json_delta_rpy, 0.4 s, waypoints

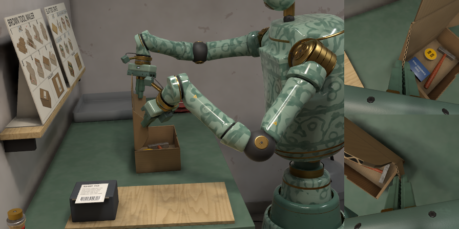R 614 -180 212, 17 18 -97, 76 -65 1, 2. L 591 138 193, 51 -54 -66, -74 -68 -2, 2. Base. Camera 570 1603 641, -4 -96 -28, -100 6 -5

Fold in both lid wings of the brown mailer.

{"right": {"position": {"x": -11.6, "y": 6.7, "z": -2.0}, "rotation": {"roll": 1.0, "pitch": -1.3, "yaw": -17.0}, "grip": 0.03}, "left": {"position": {"x": -15.9, "y": -14.1, "z": 0.0}, "rotation": {"roll": -0.6, "pitch": -1.6, "yaw": 15.9}, "grip": 0.03}, "base": {"forward": 0.3, "left": 0.0, "turn_left": 0.0}}
